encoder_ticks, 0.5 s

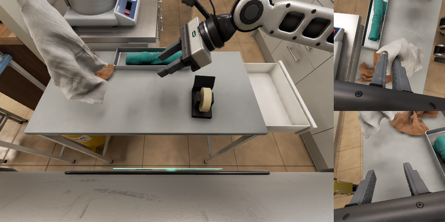R joints 76 44 -82 114 103 -45 -29, 392 11 982, 0 79 -62, 100 0 0, 50. L joints 96 74 -58 115 113 -91 -47, 387 256 1156, 31 -42 -85, -94 0 -34, 11. Torso joints 400. Base. Head 0 62. Camera 104 0 1253, 47 0 -88, 0 -100 0
2912,2548,1120,3350,3218,1533,1713,50,3138,2895,1384,3353,3336,1009,1512,11,400,0,0,2048,2050,2754

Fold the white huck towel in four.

2912,2549,1120,3350,3218,1533,1713,50,3138,2895,1384,3353,3336,1009,1512,6,400,0,0,2048,2051,2753
